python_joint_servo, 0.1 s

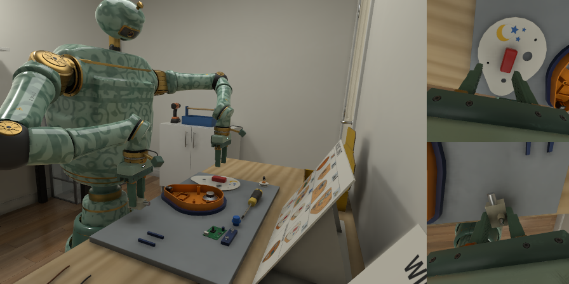R joints 59 47 -81 134 94 -114 -66, 312 -165 830, 0 0 -100, 13 -99 0, 31. L joints 109 52 -126 120 102 -74 90, 407 248 862, 0 0 -100, 2 -100 0, 56. Torso joints 305. Base. Camera 795 -705 1150, -40 90 -19, 91 42 4
right.servo_j([1.032, 0.817, -1.418, 2.340, 1.643, -1.990, -1.147])
right.gripper.move(0.031)
left.servo_j([1.908, 0.903, -2.205, 2.091, 1.781, -1.287, 1.566])
left.gripper.move(0.056)
torso.move(0.305)
base.move(0.000, 0.000, 0.000)

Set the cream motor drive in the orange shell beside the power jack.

right.servo_j([1.189, 0.732, -1.445, 2.354, 1.820, -2.061, -0.838])
right.gripper.move(0.000)
left.servo_j([1.907, 0.904, -2.205, 2.090, 1.782, -1.286, 1.564])
